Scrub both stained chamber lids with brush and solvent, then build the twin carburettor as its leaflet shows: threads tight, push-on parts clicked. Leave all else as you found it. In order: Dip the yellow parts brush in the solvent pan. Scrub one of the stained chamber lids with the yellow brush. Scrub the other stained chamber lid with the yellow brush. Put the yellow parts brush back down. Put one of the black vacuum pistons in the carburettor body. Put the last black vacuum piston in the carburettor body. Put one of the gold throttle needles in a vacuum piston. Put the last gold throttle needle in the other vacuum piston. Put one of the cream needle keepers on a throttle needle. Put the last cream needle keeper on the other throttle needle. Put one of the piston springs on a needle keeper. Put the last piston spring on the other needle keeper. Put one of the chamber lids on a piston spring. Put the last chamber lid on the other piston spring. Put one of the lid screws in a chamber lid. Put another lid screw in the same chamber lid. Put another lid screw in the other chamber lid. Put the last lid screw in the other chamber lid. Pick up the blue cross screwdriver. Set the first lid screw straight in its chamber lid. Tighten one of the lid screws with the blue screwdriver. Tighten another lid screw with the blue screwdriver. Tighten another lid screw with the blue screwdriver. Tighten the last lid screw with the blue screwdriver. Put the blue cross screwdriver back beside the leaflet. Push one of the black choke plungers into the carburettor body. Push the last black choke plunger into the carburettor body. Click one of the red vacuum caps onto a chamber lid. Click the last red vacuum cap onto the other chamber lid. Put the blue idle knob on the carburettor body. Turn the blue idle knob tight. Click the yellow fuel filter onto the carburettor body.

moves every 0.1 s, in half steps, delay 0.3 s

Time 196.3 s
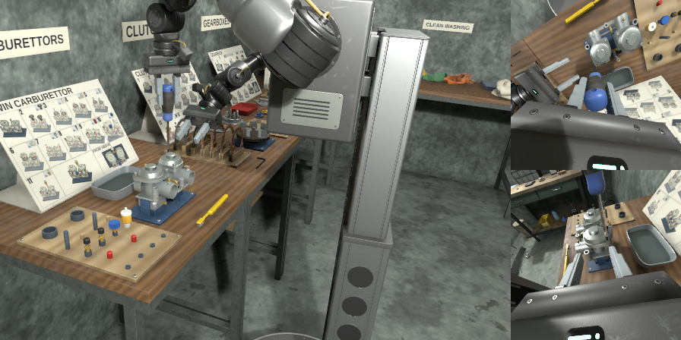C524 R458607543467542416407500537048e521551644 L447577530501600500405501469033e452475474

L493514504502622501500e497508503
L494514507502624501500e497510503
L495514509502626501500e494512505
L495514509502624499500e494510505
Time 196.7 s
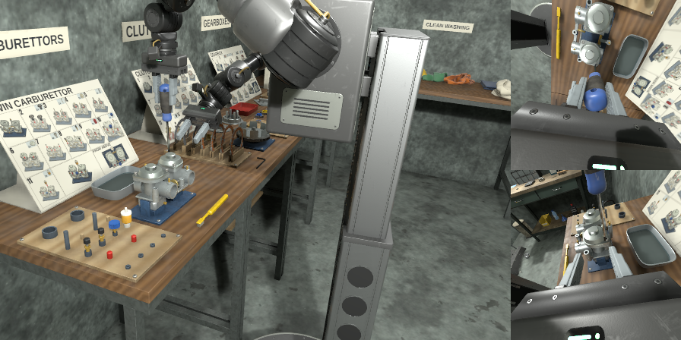C524 R458607543467542416407500537048e521551644 L445577529500600499415501553033e452474475

L497514510502624499500e504500507
L500514508502616499500
L502514507502574499500
L503514505501532498500
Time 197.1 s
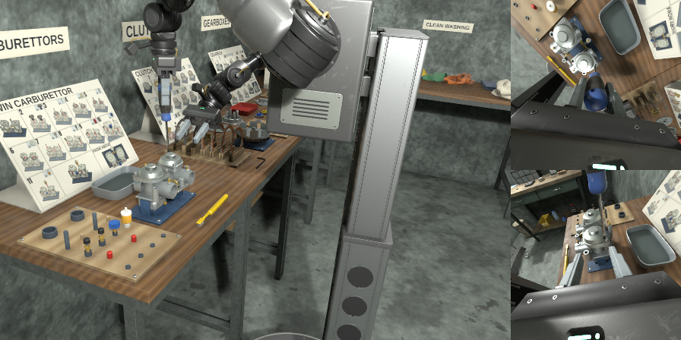C524 R458607543467542416407500537048e521551644 L444577530499600499488501599033e454474476

hold
hold
L502504501503488497500
L502498499503468497500
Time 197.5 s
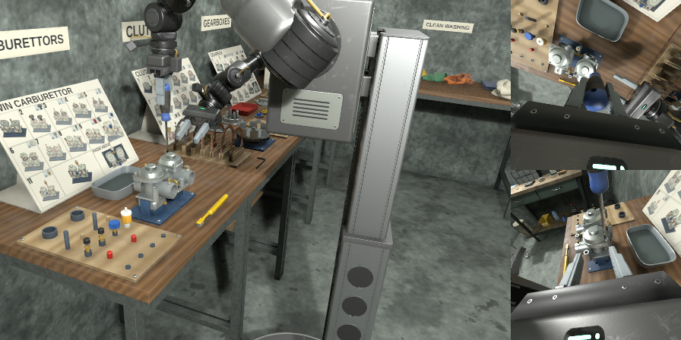C524 R458607543467542416407500537048e521551644 L444577531499600498520502598033e456473478

L502496499503434497500
L503496497502404499500
L505498497504388499500
L507498498504384499500
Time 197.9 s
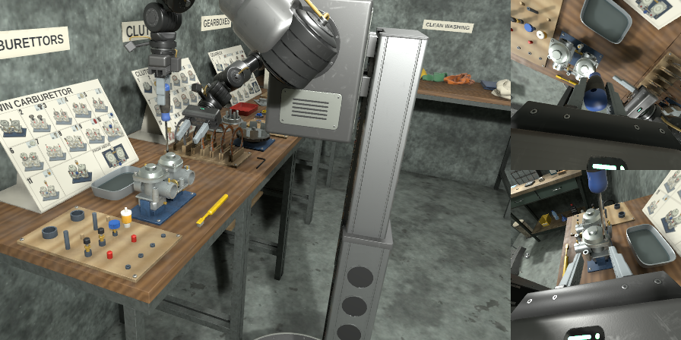C524 R457607543467542416407500537048e521551644 L444577531499600498495502600033e454474477

L506498500504384499500
L504498499504382499500
L504498501504382499500
L506500502504382501500e482522489
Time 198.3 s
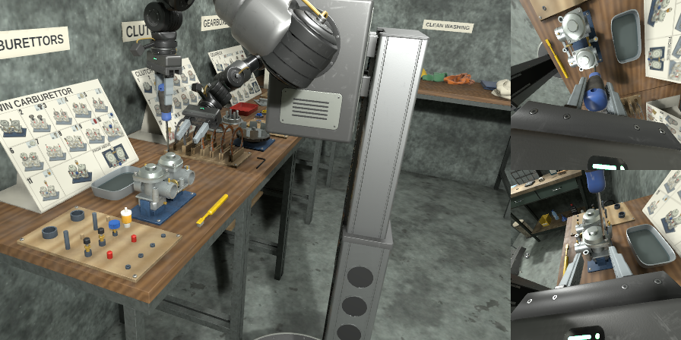C524 R458607543467542416407500537048e521551644 L445576530499600498422501563033e449478474

L505500504501382502500
L503500503501382502500
L501498504501382502500
L501498504501382502500
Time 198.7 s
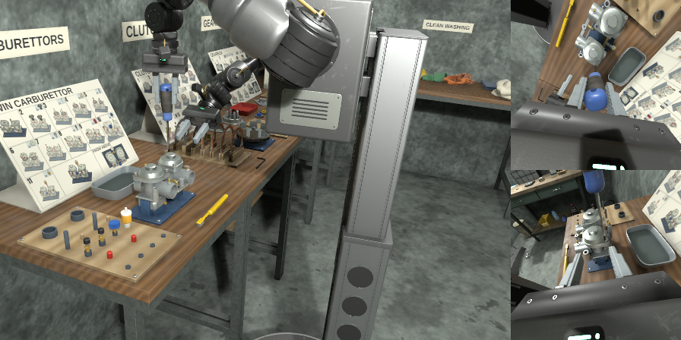C524 R458607543467542416407500537048e521551644 L447576529501600499402501483033e446484472

L499500504501384504500e499504504
L499500504499380504500e503498505
L499500504499384504500e507492506
L499500504497382503500
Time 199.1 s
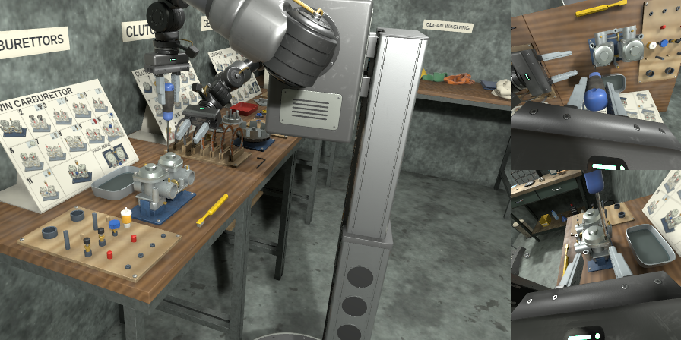C524 R457607543467542416407500537048e521551644 L448576531501600500449501414033e443488472

L497500503498382501500e505498510
L496500501498382501500e506498508
L496498499496382501500e508494509
L496500499496382501500e505500510
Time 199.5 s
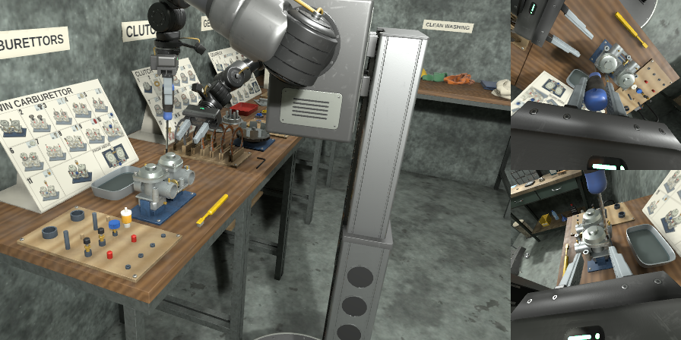C524 R458607543467542416407500537048e521551644 L448576532500600501531501405033e443488472

L496500499496382499500e506496508
L497500497497390497500e504500507
L501500498497432497500
L503500497497474497500
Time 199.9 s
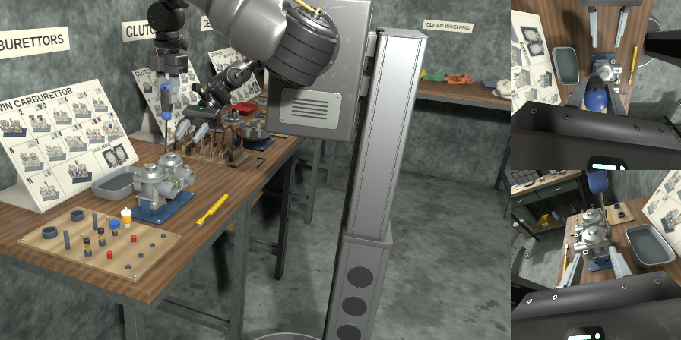C524 R457607543467542416407500537048e521551644 L446576533499600501592501462033e444488473

hold
hold
hold
L508504494
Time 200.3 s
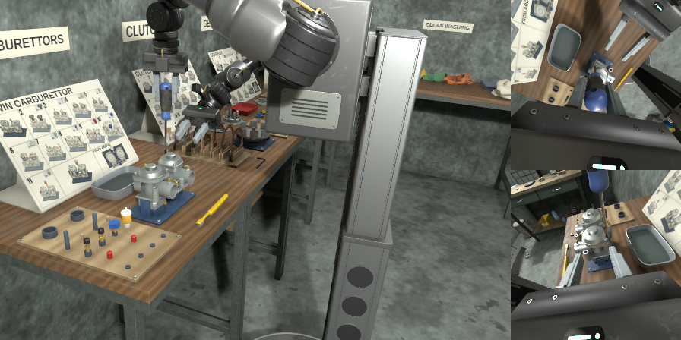C524 R457607543467542416407500537048e521551644 L446576533499600501600501492033e444488474

L510508493
L510510493
L508512494
L506514493
hold
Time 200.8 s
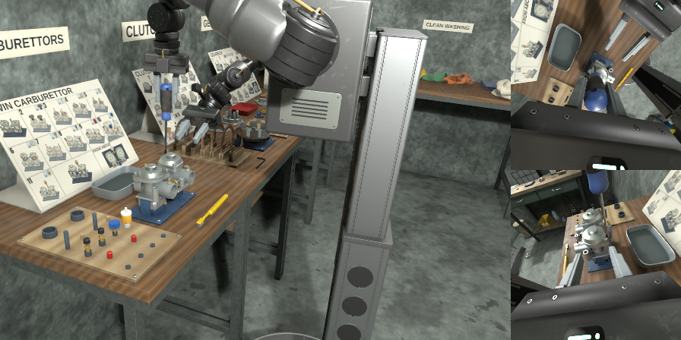C524 R457607543467542416407500537048e521551644 L446577533497600501600503492033e443488473

hold
L508514494495550494500
L510514493495600494500
L509514490493622494500e513480506
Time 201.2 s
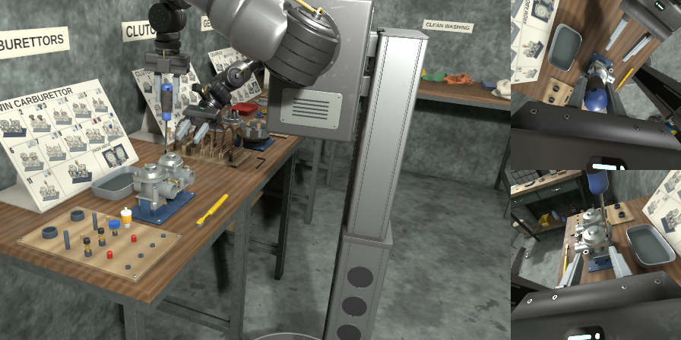C524 R458607543467542416407500537048e521551644 L446577533497600502600503492033e443488473

L507514490493622496500e516478509
L505514489493622496500e516478509
L503514488492622498500e518480511
L500514487494624498500e519480512
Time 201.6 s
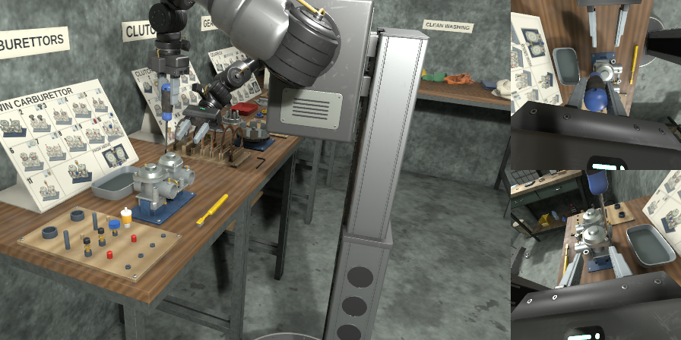C524 R458607543467542416407500537048e521551644 L447577532498600502566503425033e446484473

L498514487494624500500e519480512
L497514489496626501500e521480514
L494514492495624503500e524480517
L493514494495622503500e518488516
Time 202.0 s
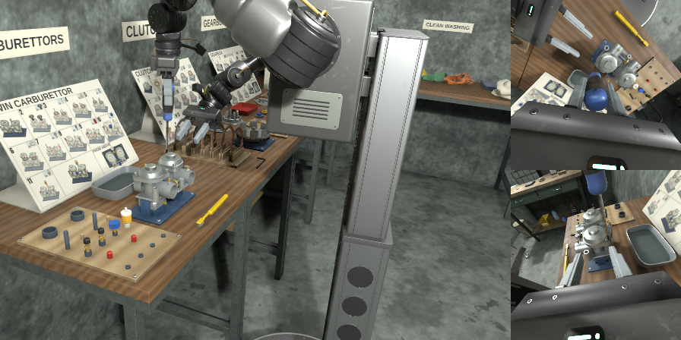C524 R458607543467542416407500537048e521551644 L448577531500600502485502401033e449478473

L491514495497622503500e509496511
L490514497498624501500e502502507
L490514499499622502500e498508506
L491514502499624502500e496508505
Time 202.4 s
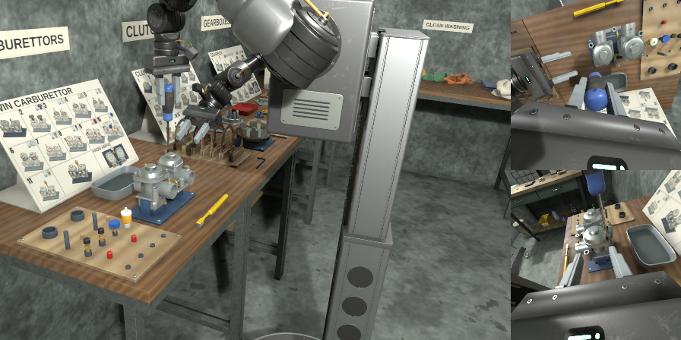C524 R458607543467542416407500537048e521551644 L447577530501600500414501449033e452474474

L493514504502626501500e495510503
L494514507502622501500e497508503
L496514507502622499500e495510503
L497514510502624499500e493510502
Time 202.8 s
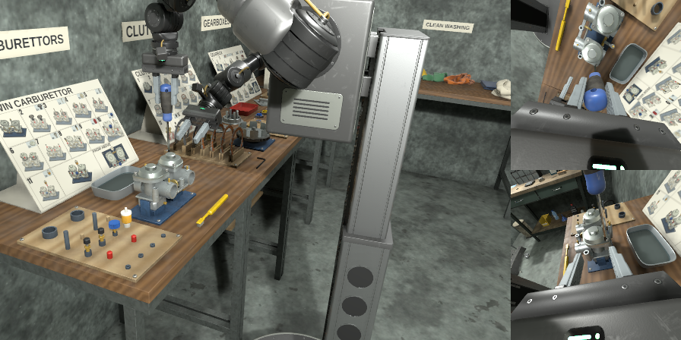C524 R458607543467542416407500537048e521551644 L446577529500600499406501534033e452475475

L499514510503624497500e495508503
L504514509503626497500
L506514508503618497500
L507514506503576497500
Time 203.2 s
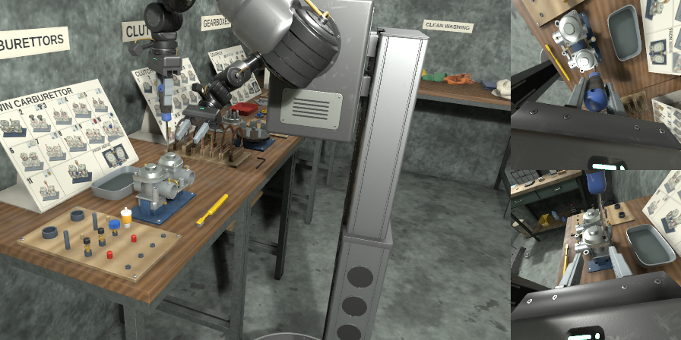C524 R458607543467542416407500537048e521551644 L445577530499600498465501594033e453475477

L505514506502530494500
L505514504
hold
L506514502504500495500
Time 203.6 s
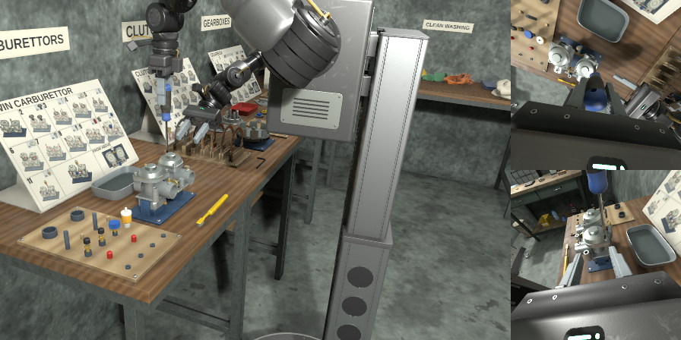C524 R458607543467542416407500537048e521551644 L445577531497600499519502598033e456472478

L506506502504490495500
L506498502502472494500
L504498501502436494500
L504498499504402495500
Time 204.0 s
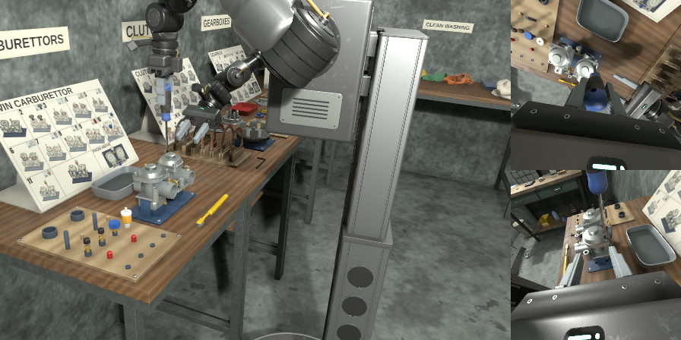C524 R458607543467542416407500537048e521551644 L445577531497600499516501599033e456472478

L505498497505386497500
L505498497504384499500
L505498497504382499500
L504500499504384499500
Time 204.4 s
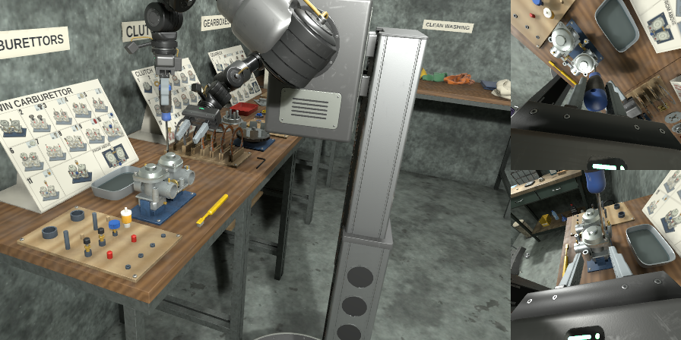C524 R457607543467542416407500537048e521551644 L445577530499600498456501590033e452476476

L504500501504382499500
L504500501504382501500
L504500501503380503500e482522489
L504500501503382503500
